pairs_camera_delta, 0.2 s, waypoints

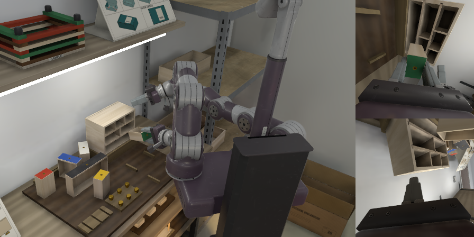R -206 -75 1647, -93 38 0, 21 52 -83, 0. L -142 72 1570, -67 -5 74, -24 -93 -28, 40. Base. Camera 1042, 8 -86 -51

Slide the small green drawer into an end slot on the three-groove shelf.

R: position x=+0 y=+0 z=+0 rotation rx=+0.0 ry=-0.1 rz=+0.1 grip=+1 | L: position x=+4 y=-11 z=+8 rotation rx=+5.2 ry=-5.8 rz=+5.6 grip=-10 | base forward=+0 left=+0 turn_left=+0.0
